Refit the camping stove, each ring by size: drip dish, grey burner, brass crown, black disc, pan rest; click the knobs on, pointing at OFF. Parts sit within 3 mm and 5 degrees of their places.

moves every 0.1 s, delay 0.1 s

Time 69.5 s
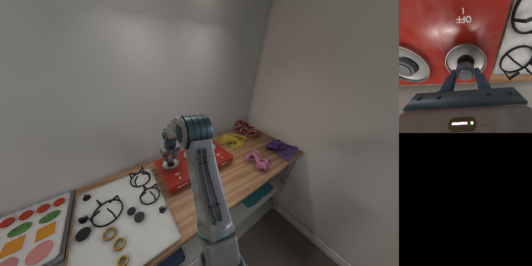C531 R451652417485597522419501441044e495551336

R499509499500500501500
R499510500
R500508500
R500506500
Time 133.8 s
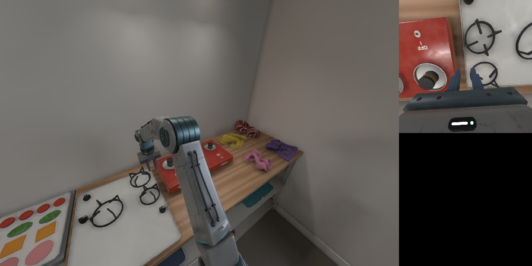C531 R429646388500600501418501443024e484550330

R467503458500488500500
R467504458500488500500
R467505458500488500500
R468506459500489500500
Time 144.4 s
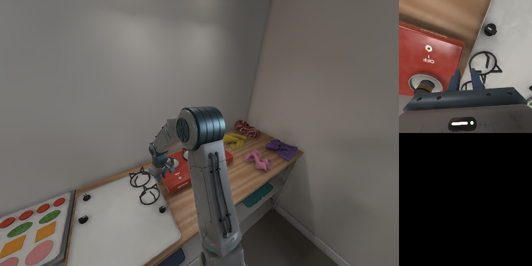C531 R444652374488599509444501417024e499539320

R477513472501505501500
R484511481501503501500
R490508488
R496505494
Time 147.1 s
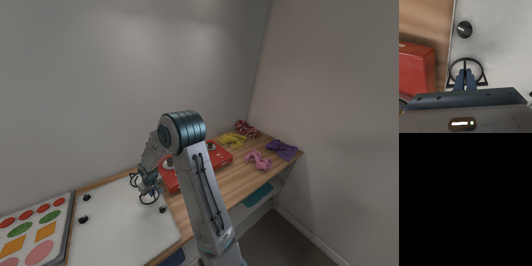C531 R435663363487598511438501421005e489540319

R511456511500507500500
R518454520500510501500
R525458527500513501500
R530464534500514500500
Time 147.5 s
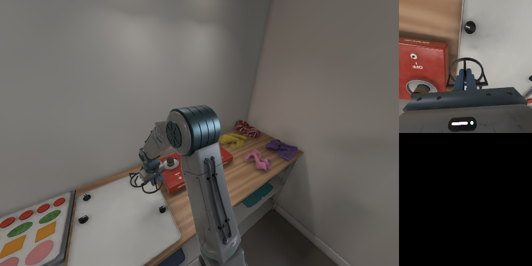C531 R440647369487598513430500429005e495536313

R534470537500514500500
R536476539500514500500
R537479541501514500500e513502508
R537482542501514500500
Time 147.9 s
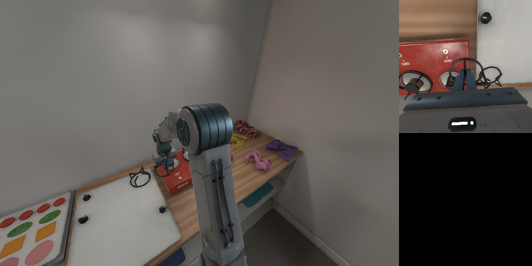C531 R455635384490598514416500445005e501534311

R538485542500514500500
R539488542500514500500
R539491543501514500500
R539493543501514500500
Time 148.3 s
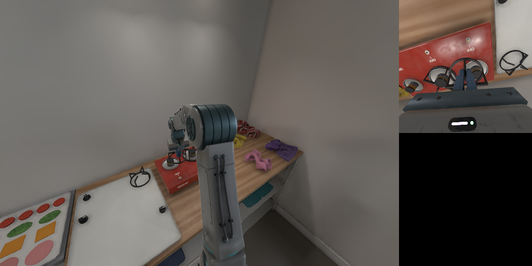C531 R471629402494599516407500463005e505536317

R539494543501514500500
R539496543501514500500
R540498543500513500500
R539500543500513500500
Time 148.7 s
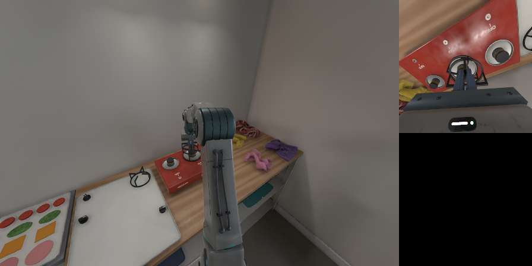C531 R490627423497599517401500485005e509544330

R540502543501514500500
R539504542501514500500
R539507542501514500500
R538512542501514499500
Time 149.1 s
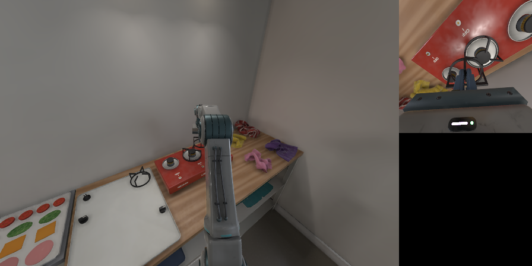C531 R505629438500599517400500503005e511552340

R536518539501513500500
R527525529501509500500
R517529518501505500500
R507525508
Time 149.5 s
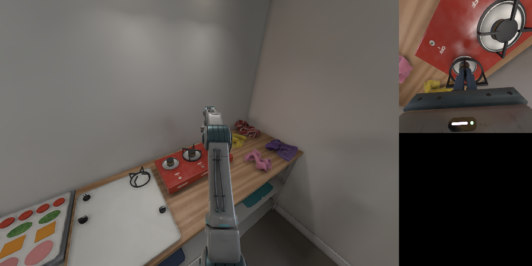C531 R518638452503598517402500519005e514568354

R502518503
R500509500
hold
hold
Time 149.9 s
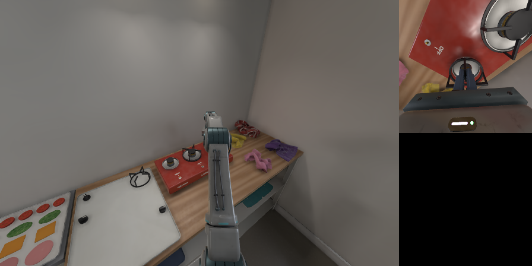C531 R519645454504598518402500520005e515572357

hold
R500504499
R500508499
R501509499
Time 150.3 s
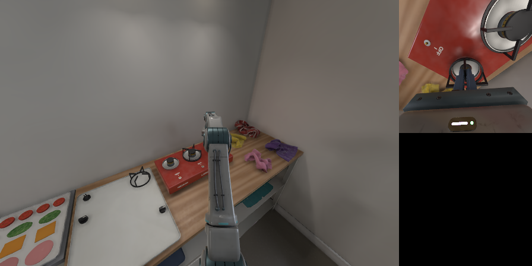C531 R519646454504598517402500520005e515572357

R501507500
R500506500
R500506500
R500505500
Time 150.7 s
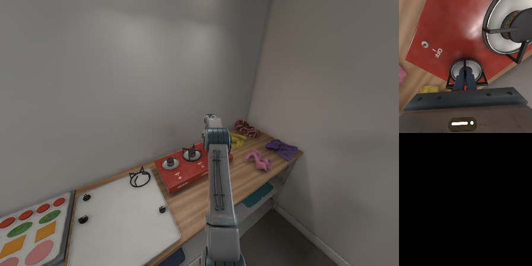C531 R519649454504598517402500520005e515573357

R500504500
R500502500
hold
hold
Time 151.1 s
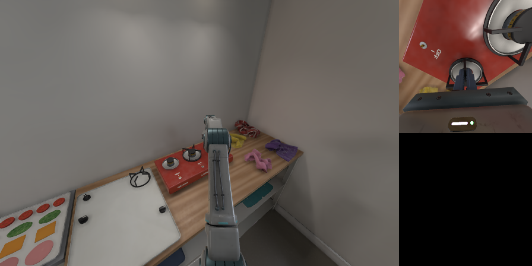C531 R519651454504598518402500520005e515574358

R500500500500500500513
hold
hold
hold
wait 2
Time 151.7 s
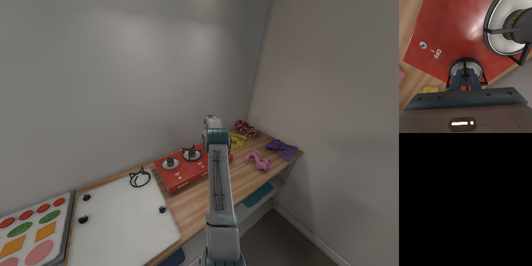C531 R519651454504598518402500520018e515574358

R500492500
R497483498
R486478492
R473480484499499500500
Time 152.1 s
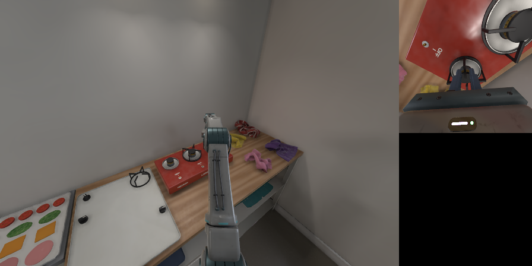C531 R518646453504598518402500520018e515572357

R461485478498498500500
R454492474498498500500
R452496472498498500500
R452498472497497501506e484483485
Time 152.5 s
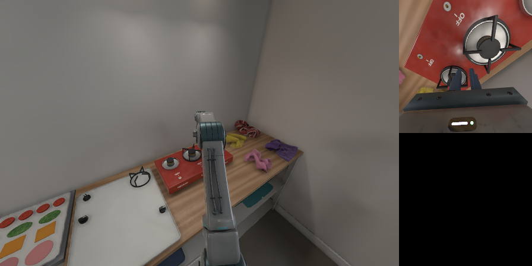C531 R501641444503599516402501518018e508563350

R452500472497497501500e485486487
R452502473497498500500
R451502472498498500500
R452503472498498501500
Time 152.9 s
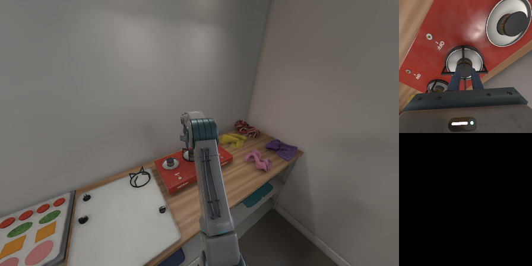C531 R481642432502599512401501514024e501557344

R453503473498498501500
R453504473497498500500
R452505473497497500500
R453505473498497500500
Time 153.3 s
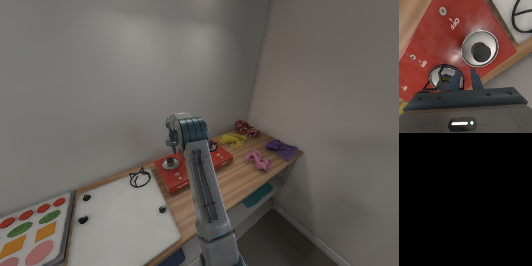C531 R458644419501600509401501510024e490554338

R453506473498498501500
R452507472498498501500
R452508472497497500500
R453508473
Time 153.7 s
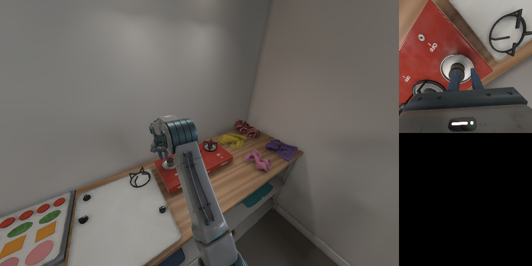C531 R441646409501600506400500507024e484554336

R453509473498498500500
R454510473498498501500
R454511474498497501500
R456513475498497500500
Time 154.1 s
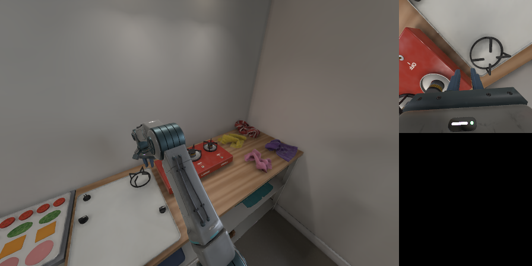C531 R421650398500600503400500504024e474557333

R461515477498498500500
R468514481
R478512488
R487510492499499500500
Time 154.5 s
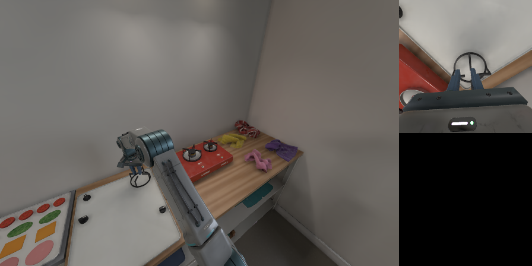C531 R405656389500600501400500501024e465563332

R494506497
hold
hold
hold
R501505500
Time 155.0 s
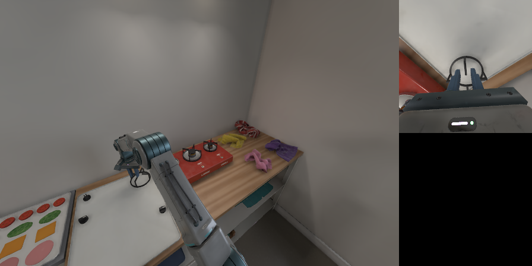C531 R403658388500600500400500501024e462565332

R500511500
R500516500
R500516500
R501513500501501501500
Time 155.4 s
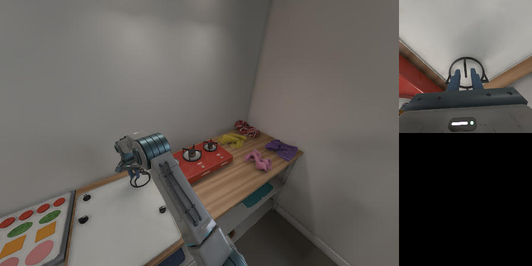C531 R403662388500600500400500501024e461567333

R501509500
R500505500500500500500
R500504500
hold
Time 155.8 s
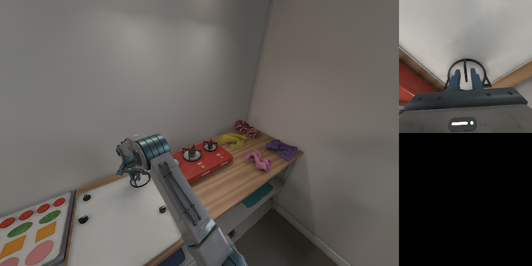C531 R403666388500600501400500501024e461568333

hold
R500500500500500500476
hold
hold
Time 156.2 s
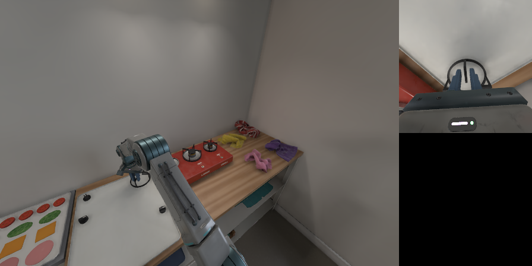C531 R403667388500600501400500501005e460568334

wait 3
R500491500
R502481500e508492499
R507467503500502501500
R514457506501503500500
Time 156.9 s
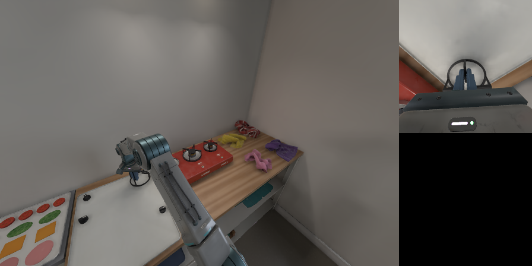C531 R404663388500600500400500501005e462567333

R524454510501504500500
R533458513500505500500
R541465516500505500500
R545470518500505500500
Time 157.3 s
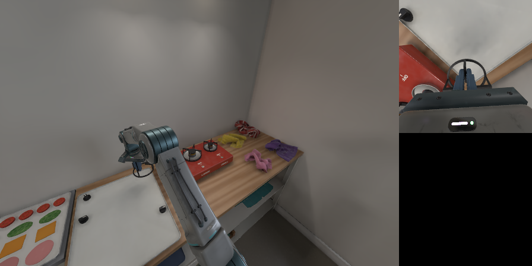C531 R413646391500600501400500507005e470558331

R547475519500505500500
R549481520500505500500
R551489521501505499500
R549498520501505499500
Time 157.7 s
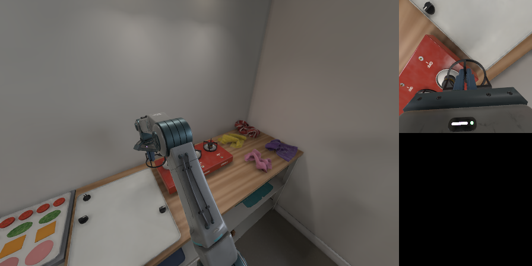C531 R432635399499600500401499514005e481551330

R538511515500504500500
R524523510500502500500
R510524505
R502517501
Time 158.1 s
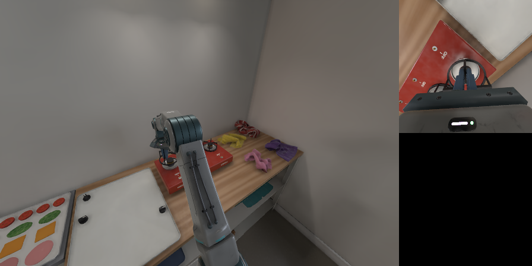C531 R448639406500600500402500520005e487550332

R501508499
hold
hold
hold
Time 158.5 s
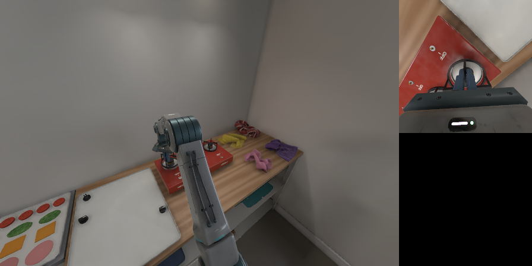C531 R449644406500600501402500520005e487551334

R499504500
R499508500
R499509500
R500507500501501500500
R500506500
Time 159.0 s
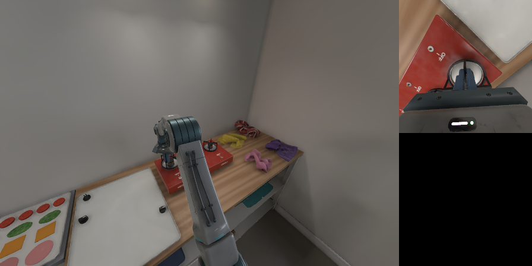C531 R449647406500600500402500520005e486552334

R500505500
R500505500
R500505500
hold
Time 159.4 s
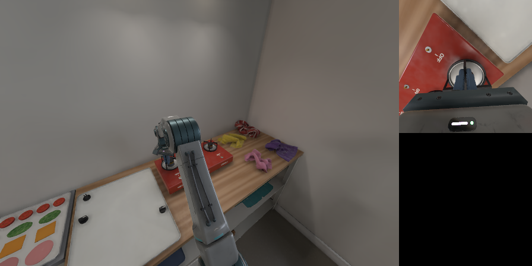C531 R449650406500600501402500521005e486553335

hold
hold
R501500499500500500513
hold
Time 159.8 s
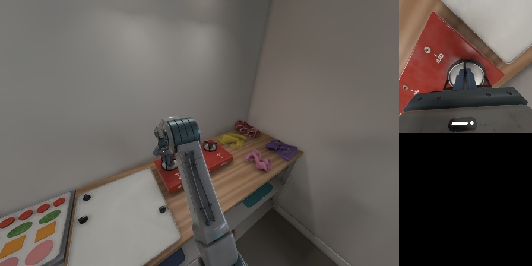C531 R449651406500600501402500520005e485553335

hold
hold
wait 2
R500491500
R497482499500499500500
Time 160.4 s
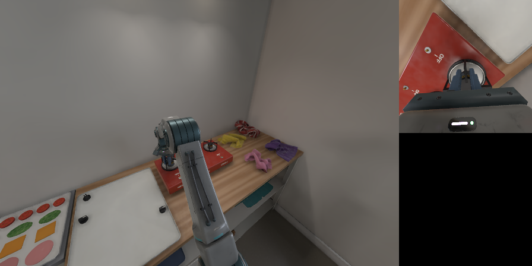C531 R449651406500600501402500521018e486553335

R483479494501496500500
R467484487503492499500
R454492483504488499500
R449498481505485500510
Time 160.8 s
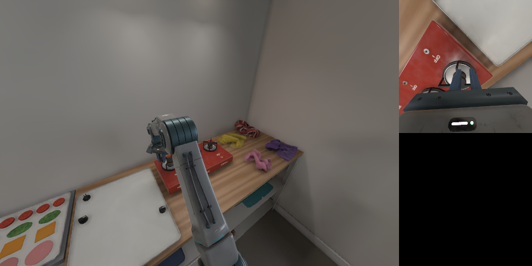C531 R440643402501600504401500512018e484551332

R447503480506484500500
R446506480506484500500
R446507480506483501500
R447508481506483501500
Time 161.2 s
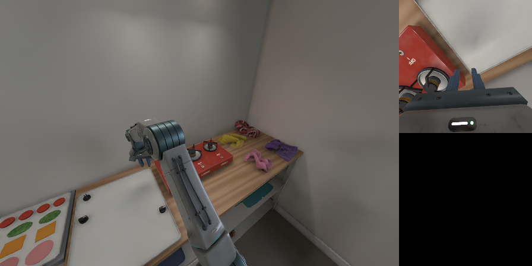C531 R417645394499599512401500489028e474553328

R447509480506484502500
R446510480505484502500e478513497
R447510480505483502500e478515498
R447511481506483502500
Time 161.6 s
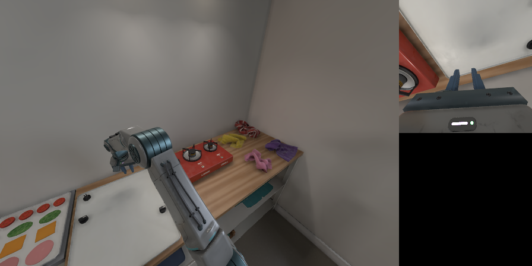C531 R395649386493598519406500466028e465557325

R447511480506484503500
R446512479505484503500
R447512480505484504500
R447514480505483504500
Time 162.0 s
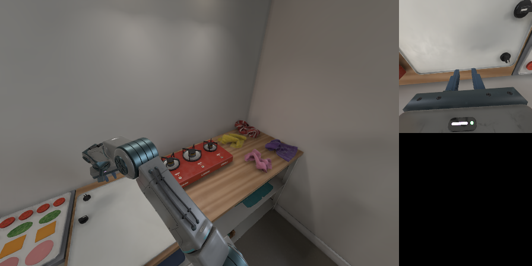C531 R372653377485596524417500444028e454565323

R447514480504483504500
R448515480504484504500
R454515483504486504500
R462514485503489503500
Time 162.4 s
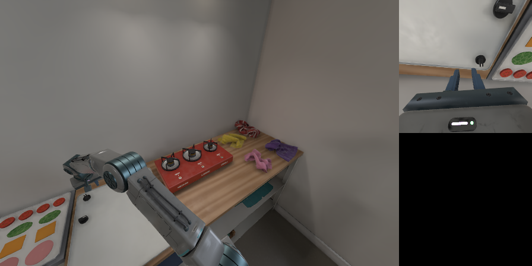C531 R350660369474593525433501426028e443577321

R473511489501494502500
R483509493501497501500
R493505497
R498501500500500501500
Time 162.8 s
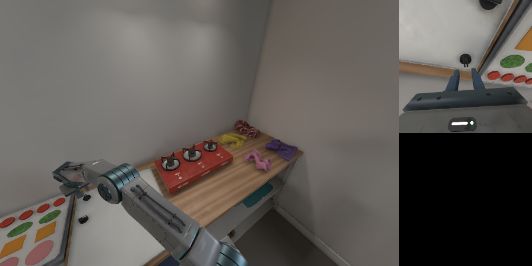C531 R339664365470592524439501421028e436588319

hold
hold
R501508499
R501516499
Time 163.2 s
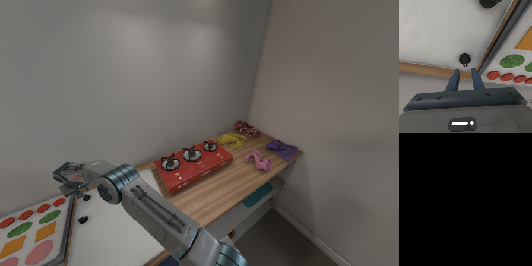C531 R339664365469592524439500421028e436588319

R500520500
R499517500
R500511500
R501507500
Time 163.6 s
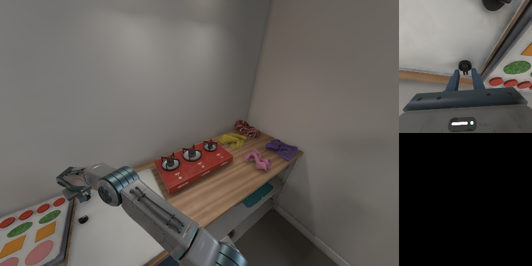C531 R339672365469592524439500421028e435591319

hold
R500501500
hold
R500500499500499500472
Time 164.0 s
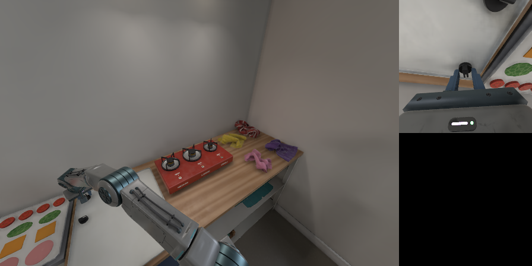C531 R339673365469592524439500421028e435592320

hold
hold
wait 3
R502492501
R507483501
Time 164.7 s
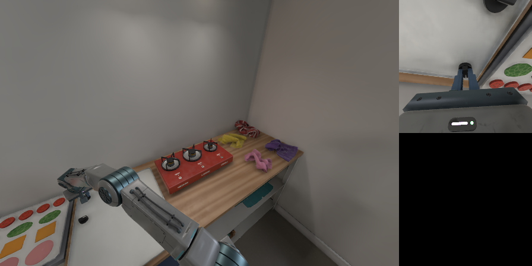C531 R339673365469592524440500420011e435592320

R523479504500502500500
R539481507500503500500
R550484510500503500500
R555486510500504500500
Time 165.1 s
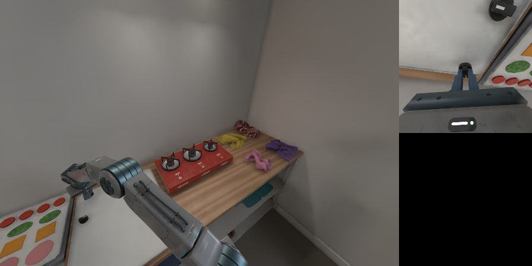C531 R348666366469592525438500422011e441579320

R556487510499505499500e536460504
R557488510499505499500
R557490510500504499500
R556490510500504499500
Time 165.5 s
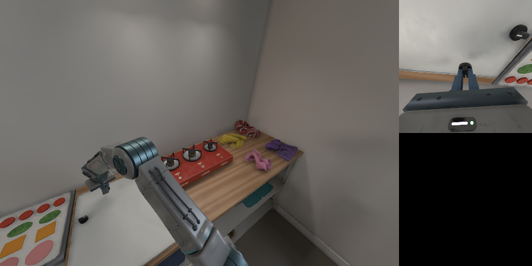C531 R371660370471592526433500426011e456561321

R556490510500504499500
R557491511500505500500
R557492510500505500500
R557492510499504500500
